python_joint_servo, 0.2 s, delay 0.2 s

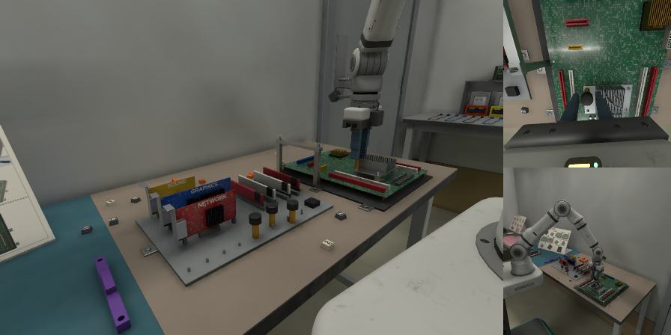R joints 36 39 106 0 35 -46, 485 -309 80, 0 0 -100, 17 -99 0, 30. Torso joints 514. Base. Camera 83 274 268, 81 -50 -32, -54 -84 -3
arm.servo_j([0.631, 0.684, 1.845, 0.009, 0.614, -0.809])
arm.gripper.move(0.030)
torso.move(0.514)
base.move(0.000, 0.000, 0.000)

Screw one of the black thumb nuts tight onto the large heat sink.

arm.servo_j([0.629, 0.687, 1.840, 0.001, 0.621, -1.778])
